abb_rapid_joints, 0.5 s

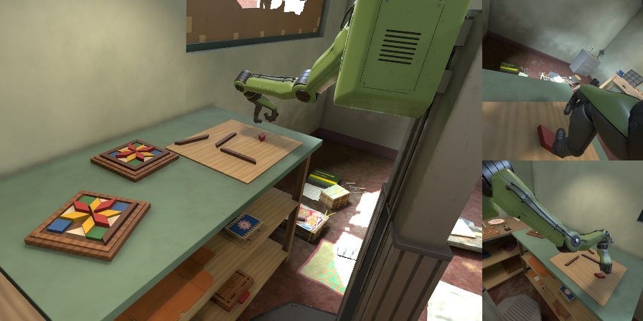R joints 24 37 55 -110 123, 374 -564 83, -6 -4 -100, -84 -53 7, 17, tips 17 24 107, 17 70 108, 6 43 74, -10 40 66. Torso joints 827. Base. Camera 149 712 572, 21 -86 -47, -95 -28 9
MoveAbsJ [24.2,37.4,55.4,-110.0,122.7], vmax, fine, tool0;
g_MoveTo 17.5;
Set_thumb [17.1,24.1,106.8];
Set_index [16.9,70.0,107.9];
Set_middle [6.3,43.2,74.1];
Set_ring [-9.8,40.4,65.6];
Set_torso [827.3];
Set_base [0.0,0.0,0.0];

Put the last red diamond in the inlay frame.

MoveAbsJ [25.0,36.0,51.5,-105.9,123.5], vmax, fine, tool0;
g_MoveTo 21.4;
Set_thumb [17.1,21.1,106.8];
Set_index [16.9,72.0,107.9];
Set_middle [6.3,43.2,73.5];
